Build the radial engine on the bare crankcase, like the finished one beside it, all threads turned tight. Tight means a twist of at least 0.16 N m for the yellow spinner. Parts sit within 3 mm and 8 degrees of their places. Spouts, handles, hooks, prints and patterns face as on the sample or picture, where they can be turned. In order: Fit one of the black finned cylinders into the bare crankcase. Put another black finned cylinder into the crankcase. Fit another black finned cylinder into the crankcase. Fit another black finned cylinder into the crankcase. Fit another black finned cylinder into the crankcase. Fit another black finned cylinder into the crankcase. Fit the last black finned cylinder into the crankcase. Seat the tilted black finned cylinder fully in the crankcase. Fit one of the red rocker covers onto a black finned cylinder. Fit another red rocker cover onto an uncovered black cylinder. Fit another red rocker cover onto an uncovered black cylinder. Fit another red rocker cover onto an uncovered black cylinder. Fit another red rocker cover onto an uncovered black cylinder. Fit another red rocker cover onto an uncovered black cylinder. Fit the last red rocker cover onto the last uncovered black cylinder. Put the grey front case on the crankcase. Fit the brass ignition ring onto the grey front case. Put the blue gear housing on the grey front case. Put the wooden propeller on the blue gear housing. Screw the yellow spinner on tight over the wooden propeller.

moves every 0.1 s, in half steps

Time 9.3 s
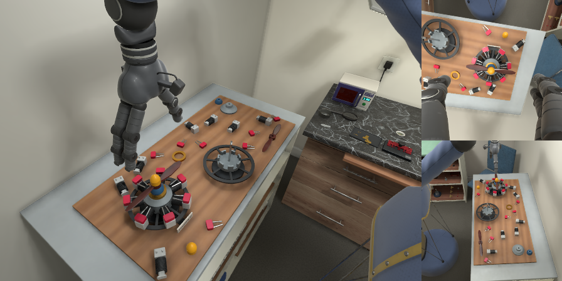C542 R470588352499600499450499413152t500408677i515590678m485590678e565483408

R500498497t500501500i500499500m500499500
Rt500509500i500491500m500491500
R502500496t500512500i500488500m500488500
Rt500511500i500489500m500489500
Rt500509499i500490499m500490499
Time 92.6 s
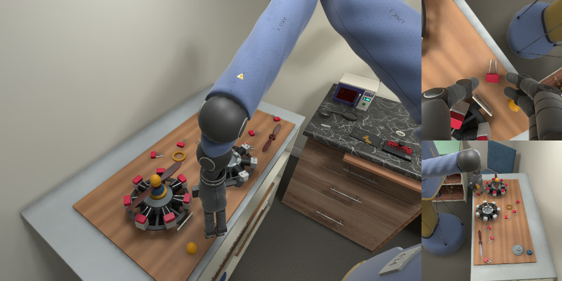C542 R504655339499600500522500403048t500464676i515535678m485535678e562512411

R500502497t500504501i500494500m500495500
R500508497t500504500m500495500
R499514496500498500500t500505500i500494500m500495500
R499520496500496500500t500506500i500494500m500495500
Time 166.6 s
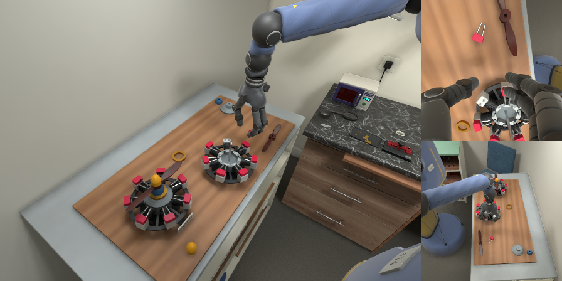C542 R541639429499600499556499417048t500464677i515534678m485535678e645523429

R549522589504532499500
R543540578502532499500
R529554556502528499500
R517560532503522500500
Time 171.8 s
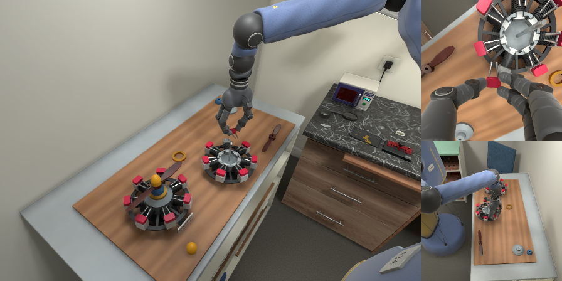C542 R526639424500600500404500470020t500479677i515522678m485521678e629522431

R476496476500538500500
R479500476498534501500
R485510481498524501500
R493516491500512500500
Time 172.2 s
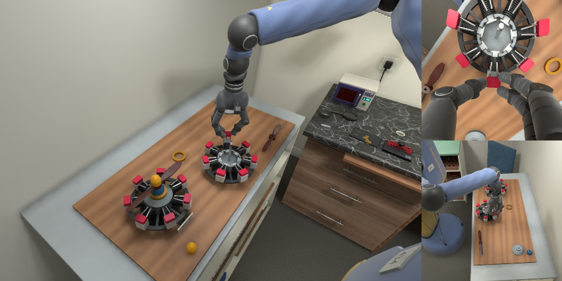C542 R522640420499600499400499495020t500479677i515522678m485521678e625523431

hold
R499502496
R500496497501500502500
hold
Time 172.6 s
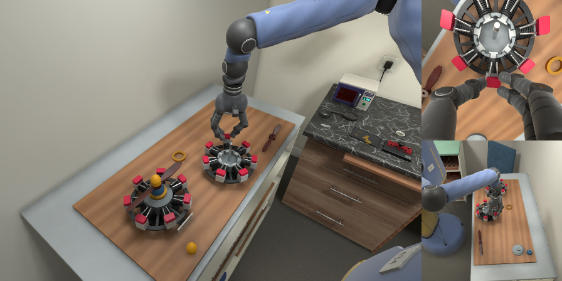C542 R521642420499600500400499496020t500479677i515522678m485521678e624524432

hold
R500498497500502500500
R502500496500504500500
R504500495500504500500
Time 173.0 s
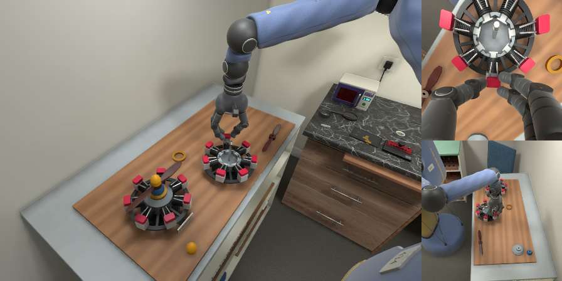C542 R522642420499600500400499498020t500479677i515522678m485521678e625524432

R505498496500504500500
R503498498
R500500497
R498502497
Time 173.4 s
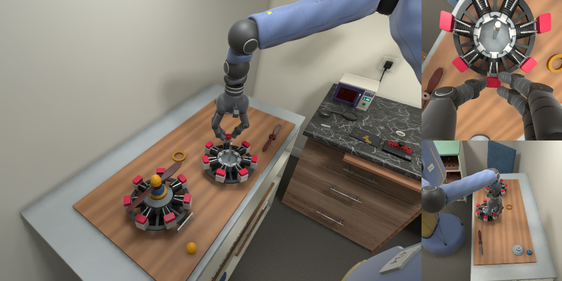C542 R522642420499600500400499500020t500479677i515522678m485521678e625524432

R498504497
R500506497
R500506497
R500508497
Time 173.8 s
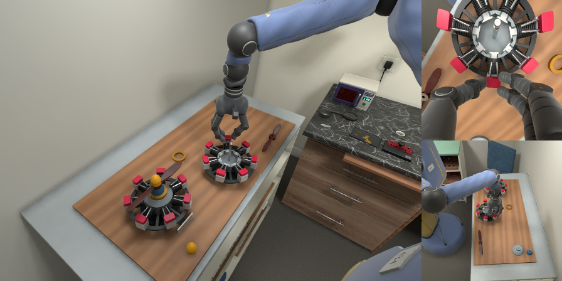C542 R522644420499600500400499500020t500479677i515522678m485521678e625525432

R500510497
R500510497
R500510497
hold
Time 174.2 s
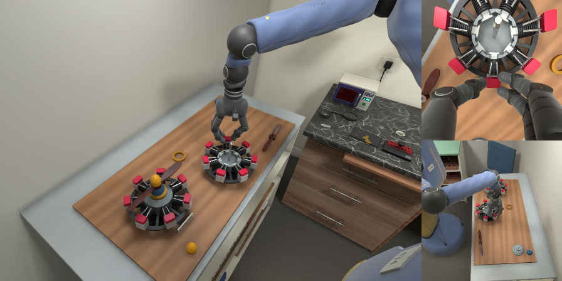C542 R522646419499600500400499500019t500479676i515522678m485521677e624526433

hold
R500500497t500506498i500494498m500495498e499498498
R500498497t500502499i500498499m500498499
R500496497t500499500i500501500m500501500
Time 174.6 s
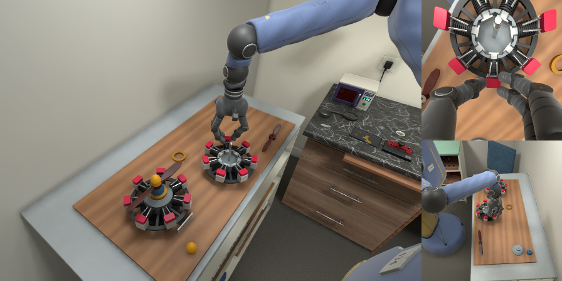C542 R522645419499600500400499500020t500479677i515522678m485521677e624525432

R500494497t500498500i500502500m500502500
R500488497t500497500i500503500m500503500
R500480497t500496500i500504500m500504500
R500472497t500489500i500511500m500511500
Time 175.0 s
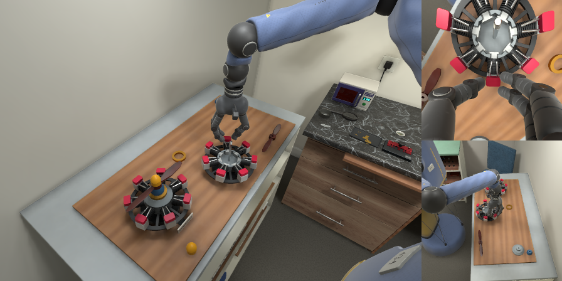C542 R522644420499600500400499500026t500476677i515525678m485524677e625525432

R499472496t500491500i500508501m500508501
R499482496i500505501
Ri500501500
Rt500499500m500501500
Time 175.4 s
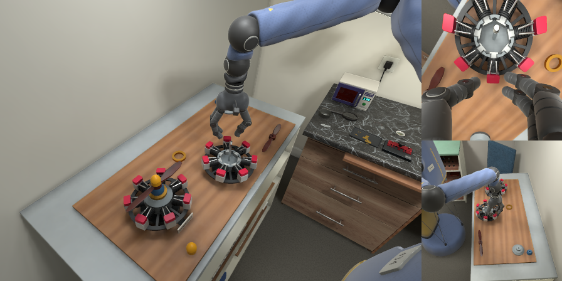C542 R522640419499600500400499500043t500467677i515533678m485532678e625523431

hold
Rt500499500m500501500
Rt500491503i500508503m500509503
Rt500473506i500527505m500527505
Rt500454503i500540503m500540503
